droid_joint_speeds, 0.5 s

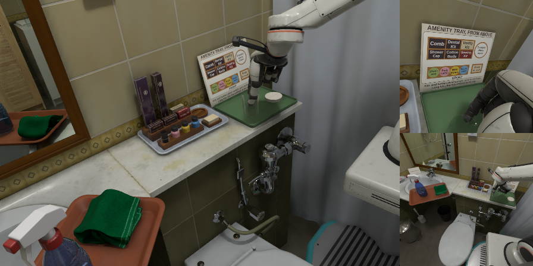R joints -31 -8 127 -64 61 100, 526 139 100, 21 15 -97, 61 -79 1, 29, tips 21 31 176, 21 100 178, 9 62 91, -14 59 81, -31 59 73. Torso joints 390. Base. Camera -34 878 577, 63 -55 -55, -71 -69 -12

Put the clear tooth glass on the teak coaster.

[0.07, 0.49, -0.66, 0.07, 0.10, -0.24, 0.89, 0.000, 0.000, 0.000, 0.000, 0.000, 0.000, 0.000, 0.003, -0.002, 0.001, 0.004, -0.002, -0.001, 0.002, -0.002, 0.000, 0.000, 0.000, 0.000]
